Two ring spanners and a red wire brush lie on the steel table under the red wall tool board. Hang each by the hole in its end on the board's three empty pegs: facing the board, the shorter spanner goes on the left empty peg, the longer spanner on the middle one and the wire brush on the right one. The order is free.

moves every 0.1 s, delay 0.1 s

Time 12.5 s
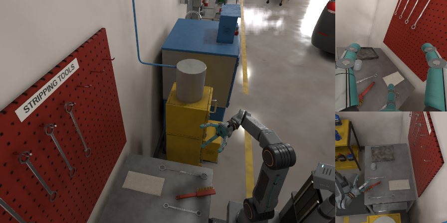C541 R547710434419509443443511582142t500418647i571541647m429541647e613689395

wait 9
Rt500501500i499500500m501500500
R499502499503500500500t500512500i490494500m510494500
R499505498506499501500
R498509497512499501500t500510499i491495499m509495499
R497513495516498502500t500507499i491495499m509495499
R496517494521497502500t500506500i490495500m510495500
R495519493523496502500t500505500i490494500m510494500
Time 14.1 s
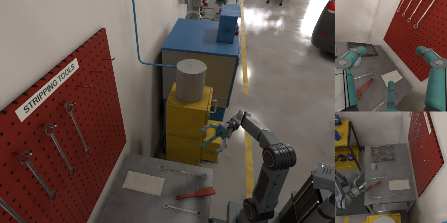C541 R547712434419513443443502582118t500433646i558533647m442533647e614689394

R495520493525495502500t500506500i489494500m511494500
R495520493525495503500t500507500i490494500m510494500
R495521492525494503500t500508500i490494500m510494500
R495521492525493502500t500509500i490494495m510494495
R495521492525492502500t500509500i490494491m510494491
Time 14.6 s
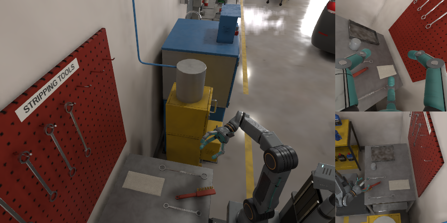C541 R545720431422528445438474574087t500443647i542524647m458525647e614688391

R495521493525492502500t500509500i494497494m506497494
R495521493525491502500t500511495i496497494m504497494
R495521493525490501500t500512492i497498496m503498496
R495520492524490501500t500509492
R495520492524489501500t500505494
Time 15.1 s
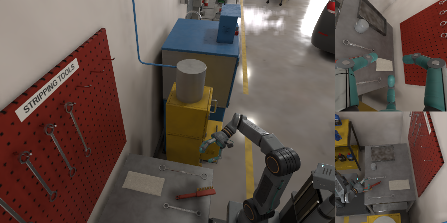C541 R543729428427544448432450554058t500460642i531517637m469518637e615688387

R495520492523488501500t500503496m500500499
R495521492523487501500t500502500i498499499m502499499
R495521493523487500500t500503502i493496497m507496497
R495521493522487500500t500499500i500500499m500501500
R495521492522486500500t500500498m498501501
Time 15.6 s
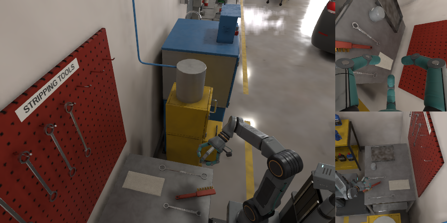C541 R542738425434558453427436524048t500466637i527516634m473516634e616688384

R495521492521485500500i504502501
R495521492521485500500i502501501
R495521493521484499500
R495521493520484499500
R495521493520483498500
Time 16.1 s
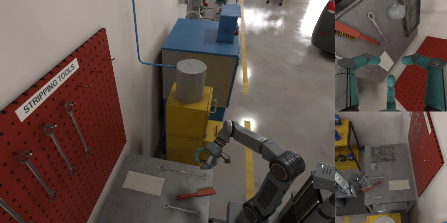C541 R540747422442571459426434490051t500466635i529517635m471517635e617688382

R495521492519482498500
R495521492519482498500
R494521492518481498500
R494521492518481498500
R494521492517481497500
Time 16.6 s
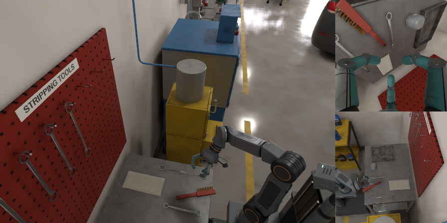C541 R539756419453582466431442456051t500466635i529517635m471517635e618688382

R495521492517480496500
R495521492516480496500
R495521492516479496500
R495521492515479496500
R494521492514479495500
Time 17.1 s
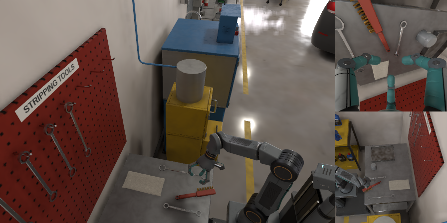C541 R537765416465590475445458428051t500466635i529517635m471517635e617688383

R494521492514479495500
R494522492513478494500
R495522492512478494500
R495523493512478493500
R495527494511478493500
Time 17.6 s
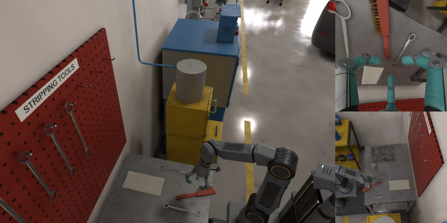C541 R535772413476596483464475410051t500466635i529517635m471517635e614688386

R495530494511477493500
R496536495510477493500
R497541496509477492500
R499544498508479492500
R499543499507481492500
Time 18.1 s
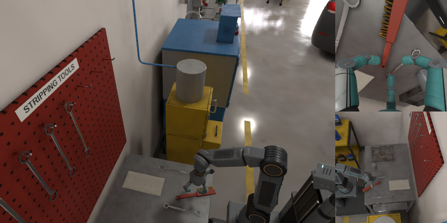C541 R534786411491599493495493400051t500466635i529517635m471517635e605689389

R500536499506484494500
R500527499504488496500
R500516499
R500508500501497499500
hold
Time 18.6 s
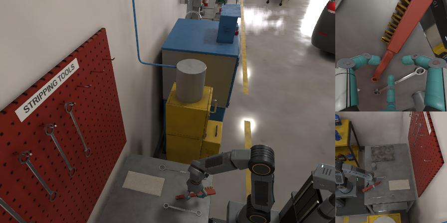C541 R534800411500600500516500401051t500466635i529517635m471517635e595691392

hold
hold
R500505500
R499510499
R499516499
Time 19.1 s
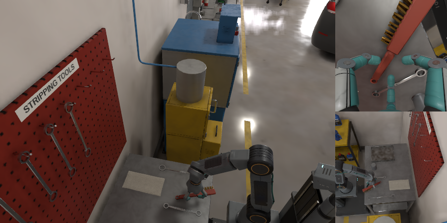C541 R534801411500600500516500401051t500466635i529517635m471517635e594691392

R500517499
R500517500
R500515500
R500511500
hold
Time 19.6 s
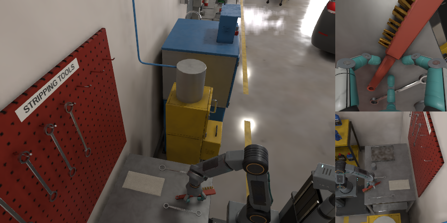C541 R533807410500600500516500401051t500467635i529517634m471517635e590692393

R501506500500500499500
Rt500499501
hold
Rm499501501
R501505500i500501502
R501504500m499501502
R501502500t500505499i495497499m504498499
Rm505497499
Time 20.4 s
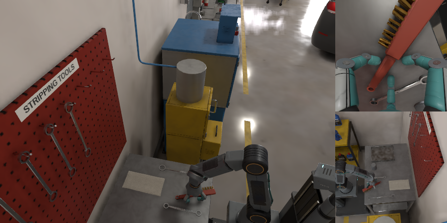C541 R533807410500600500516500401051t500467634i529517634m471517634e589692393

hold
Ri495497500m505497500
Ri495498500m504498500
Ri495498500m504498500
Rt500506500i496498500m504498500
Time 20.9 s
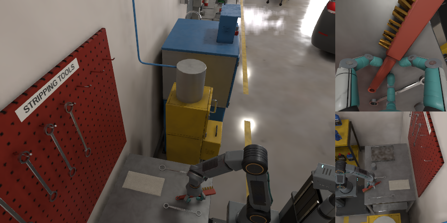C541 R534807410500600500516500401038t500471633i522513633m477513632e589692393

Ri496497500m504498500
Rt500502500i496497500m504498500
Rt500498500i496497500m504497500
Ri496497500m504497500
Ri496497500m504497500
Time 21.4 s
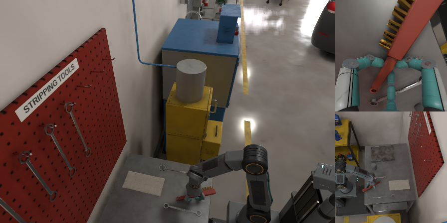C541 R534808410500600500516500401028t500474633i516510633m483511633e589692393

Ri496497500m504497500
Ri500499500m504497500
Ri501500500m504497500
Rm504497500
Rm504497500
Rt500495501m504496500
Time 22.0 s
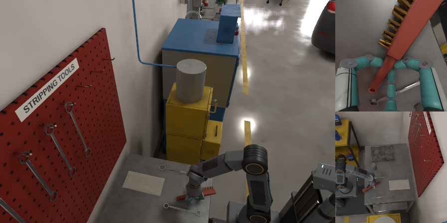C541 R534807410500600500516500401022t500472633i513508633m488508633e589692393

Rm504496500
Rm504496500
Rm504497500
Rt500501500i496498497m504497497
Rt500509497i487493491m511493490
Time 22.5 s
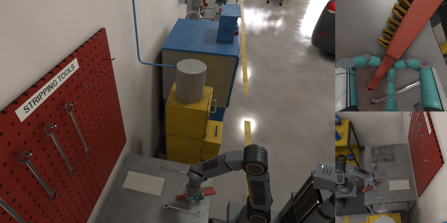C541 R534807410500600500516500401020t500469633i514508633m494504633e589692393

Rt500516493i480489483m517489481
Rt500517492i482490484m518488480
R500499500499500503500t500516491i482490484
R500498500499500506500
R500497500499500510500m517487481
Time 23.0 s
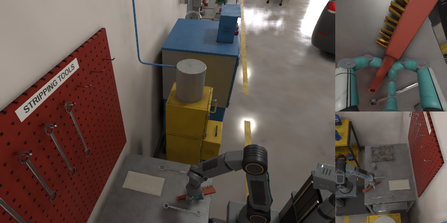C541 R534808410500600500516500401013t500472631i509505630m497505630e589692393

R501497500498500513500
R501497500497500516500t500514493
R501497501497500518500
R501497501497501519500
R501496501498501519500
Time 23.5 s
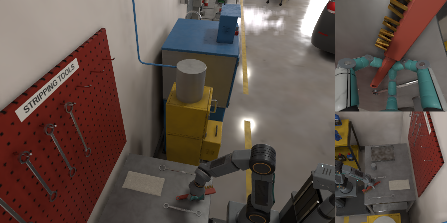C541 R533807410481598496517499401013t500472631i509505630m498505631e596690392

R501495501498501516500
R501493502499501512500
R500489501
R500487501
R500489500
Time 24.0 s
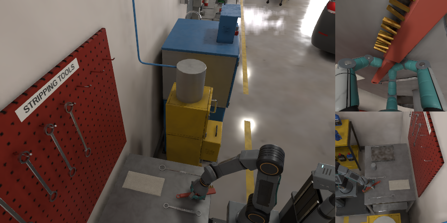C541 R533804410464593494516500401013t500472631i509505630m498505631e604689390

hold
R500497500
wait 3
R500498500
R500495500e500495500
R500489500e499489500
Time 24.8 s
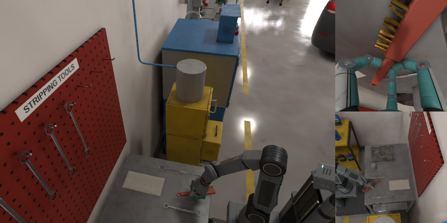C541 R533802410463593494515500401013t500472631i509505630m498505631e606689389

R500482500e499482501
R500475501e500476500
R500469501e502473499
R500464501e505471498
R500466500e504471498
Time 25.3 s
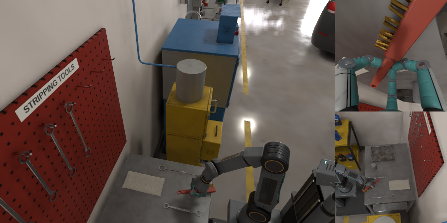C541 R533795410463593494515500401013t500472631i509505630m497505631e607682389

R500468500e502471499
R500470500e500471500
R500470500m517486479e500471500
R500471500e499471500
R500471500e500471500
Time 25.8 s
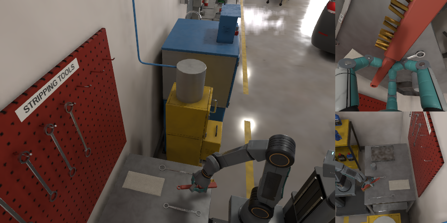C541 R533782410463593494515500401013t500472631i509505630m497505631e608671389

R500472501e499471501
R500471501e499471500
R500470501e500471500
R500470500e500471500
R500470500e500471500
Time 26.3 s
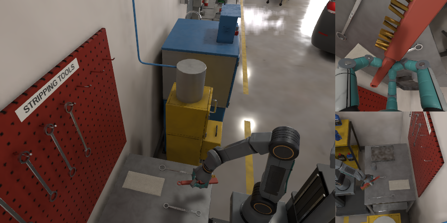C541 R533771410463593494515500401013t500472631i509505630m497505631e607659389

R500470500e500471500
R500470500e500471500
R500471500e499471500
R500471500e499471500
R500471501e499471501
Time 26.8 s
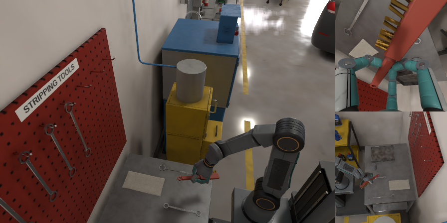C541 R533760410463593494515500401013t500472631i509505630m497505631e608648389

R500473501e497471501
R500478501e495473503
R500485500e495480503
hold
hold
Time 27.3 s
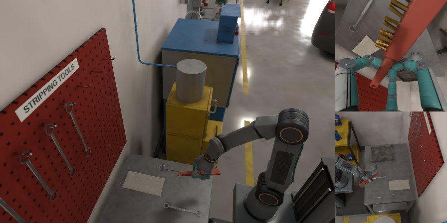C541 R533750410463593494515500401013t500472631i509505630m497505631e606637389

hold
hold
R496492504500500501500
R490484507500501503500t500514493m518486478
R482472513500502506500
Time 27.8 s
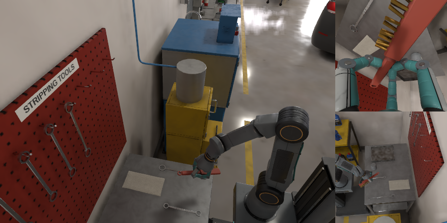C541 R533749410463593494515500401013t500472631i509505630m497505631e606636389

R474461518500504509500
R468452523501505511500
R464445526501506513500
R462442527500506513500
R461440528500506514500
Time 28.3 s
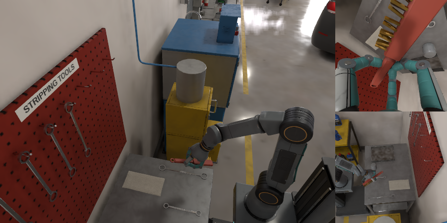C541 R521733418451587497510502401013t500472631i509505630m498505631e609636388

R460440528500506514500
R460440528500506514500
R460441528500506514500
R460441528500505514500
R460441527500505515500
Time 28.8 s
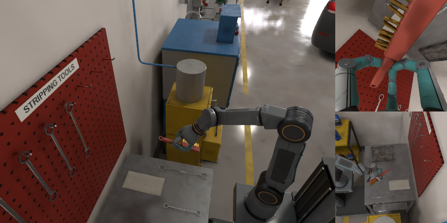C541 R506712428438578501502503400013t500472631i509505630m498505631e609636389

R460440527499505515500
R460440528499505515500
R460440528499505515500
R460441528499505515500
R460441527499505515500
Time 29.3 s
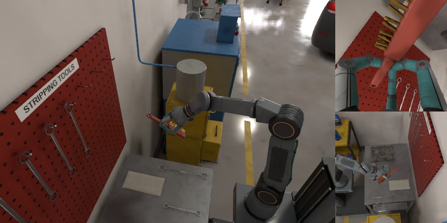C541 R489686440423564505494501400013t500472631i509505630m498505631e603637393

R460441527499505515500
R460440528499505515500
R460441528499505515500
R460441527499504515500t500514494m518486477
R459441525499504515500
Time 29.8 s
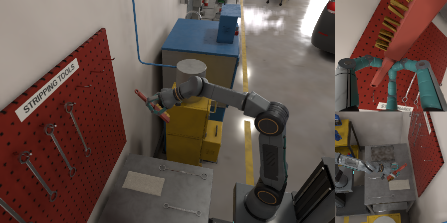C541 R474665449414550509489498401013t500472631i509505630m498505631e593639400

R458441523499504515500
R459443520499503514500m517487480
R462448516499503512500
R470458511499502510500
R478469507499502508500
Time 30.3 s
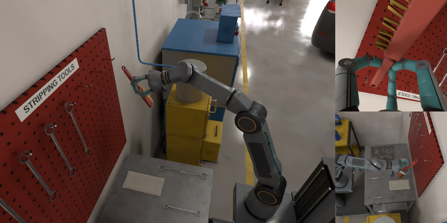C541 R458643458407534512485494401013t500472632i509505630m498505631e578646409

R487481503
hold
R498495500
hold
hold
hold
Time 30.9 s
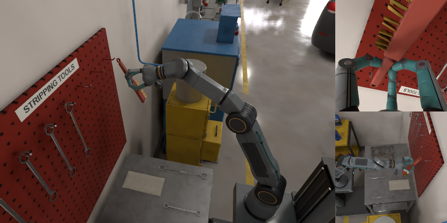C541 R451635460405528513484491402013t500472632i509505630m498505631e571651413

hold
hold
R501498500
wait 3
R499498504
R496497508
R493497512501500500500
R491498513
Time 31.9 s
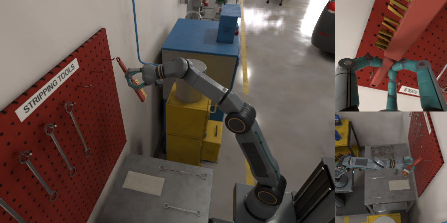C541 R451634460405528513484491402013t500472632i509505630m498505631e570652414

R491499511
R491501508
R492503505500501501500
R493504503
R493504502
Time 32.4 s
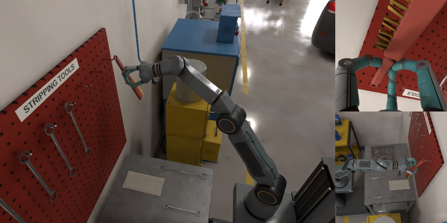C541 R447634465405528514483492402013t500472632i509505630m498505631e563658419

R494504502
R493504502
R493505502
R492504502501500501500
R492503502501500503500
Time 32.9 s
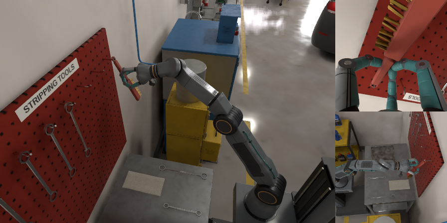C541 R445636465405527514483492402013t500472632i509505630m498505631e560660420

R490503502502500506500
R489503502502501508500
R488503502503502510500
R488503503503503511500
R487504503503503512500
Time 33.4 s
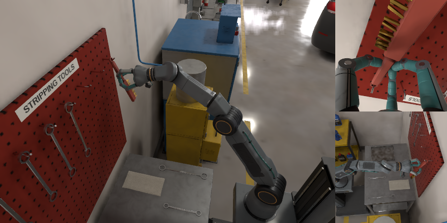C541 R440638466403520515483493402013t500472632i509505630m498505631e561660419

R487504504503503512500
R488504503503502511500
R491503503503502509500
hold
R498500502
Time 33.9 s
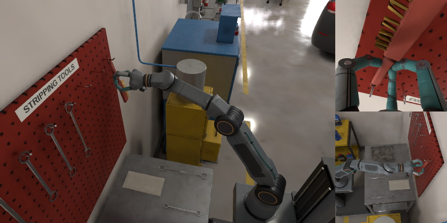C541 R434639467402504519481494402013t500472632i509505630m498505631e561658417

R500499501
hold
hold
Rt500511495i486492488m513490486
Rt500504499i495497497m505496496
Rt500499501i501500500m499500500
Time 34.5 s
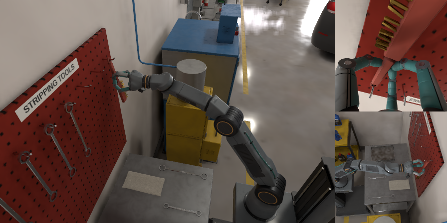C541 R434639468402502520480495402013t500472632i509505630m498505631e561659417

Rt500497504i503501500m497502500
Rt500496507i504502500m496503500
Rt500486513i518510504m479510501
Ri517510504m477511503
Rt500494504i514508503m481508503
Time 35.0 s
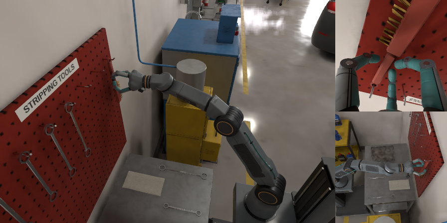C541 R434639468402502520480495402037t500461644i519511633m485511632e561659417

Rt500502497i507504501m490504502
Rt500507491
Rt500506491
Rt500505493
hold
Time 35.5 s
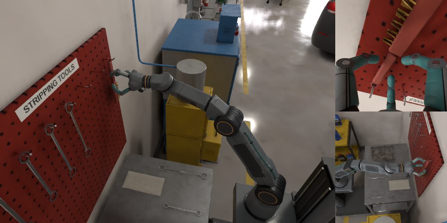C541 R434639468402502520480495402052t500464637i529516635m471517635e561659417

hold
R509499498499500500500
R518500496498500498500t500505498i496498498m504497498
R532505493495501495500
R542513491491501492500i496498498
R549525489487501488500t500502499i495497499m505497499
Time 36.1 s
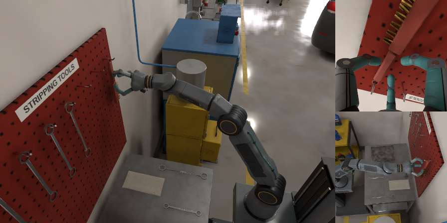C541 R438640467402504520480493402045t500469633i527515633m474515633e565655415

R552537488485501485500i496498500
R551547489483502482500t500501500
R548554490483503482500t500501500i496498499m503498499
R543559492483504482500t500505498i492495496m508496496
R539563493484504482500t500502499i498499499m502499499
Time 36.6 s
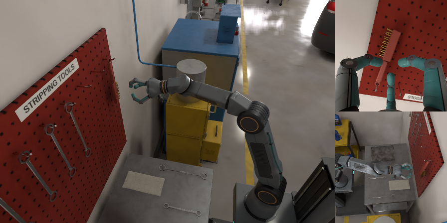C541 R457654463405525519475479405036t500472632i522512633m479512632e581644408

R536565495485505482500t500502500i503502501m498502501
R534566495485505483500t500500501
R534565495485506483500t500501501m497502502
R533566495485506483500
R533566495486507483500
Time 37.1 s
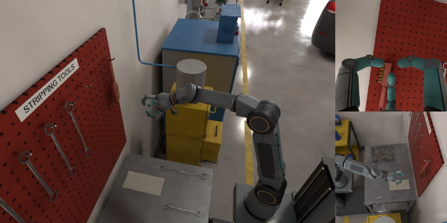C541 R471680461415549517463467413034t500475632i521513632m479512632e588641405

R533566495487507483500
R533566495487508483500
R533566495487508483500
R533566495488509483500
R533566495488509482500
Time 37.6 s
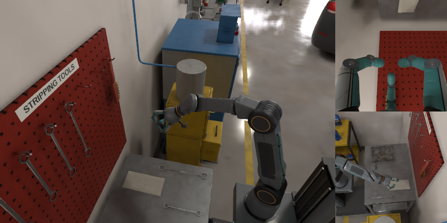C541 R483704459428568515449462423034t500475632i522513632m479513633e589641405

R533566495489510482500
R532566495489510482500
R532566495490510483500
R532566495490510483500
R533566495491511482500
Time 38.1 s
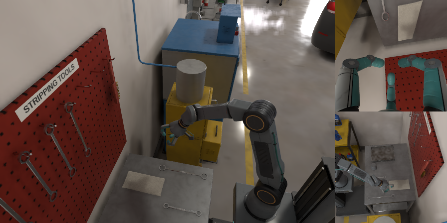C541 R496730457447584511431465436034t500475632i522513632m479513633e585643408

R533566495491512482500
R532566495492512482500
R532567495492512482500
R530568496493511483500
R527569496494511483500
